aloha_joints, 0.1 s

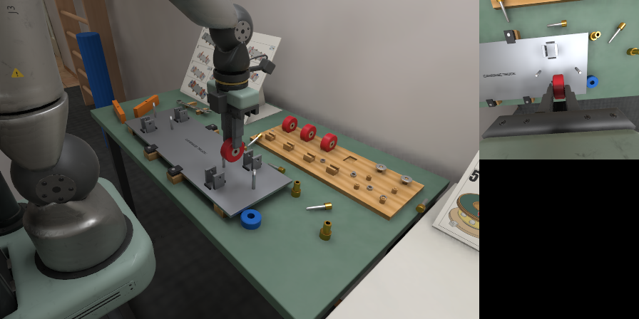R joints 13 -2 9 132 0 49 -6, 363 -25 112, 1 0 -100, 2 -100 0, 21. Torso joints 476. Base. Camera 27 -465 423, 53 65 -55, 78 -62 1
[0.228, -0.039, 0.148, 2.312, 0.008, 0.861, -0.104, 0.20, 0.476, 0.000, 0.000, 0.000]

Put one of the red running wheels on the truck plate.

[0.214, -0.122, 0.156, 2.400, 0.028, 0.862, -0.096, 0.11, 0.476, 0.000, 0.000, 0.000]
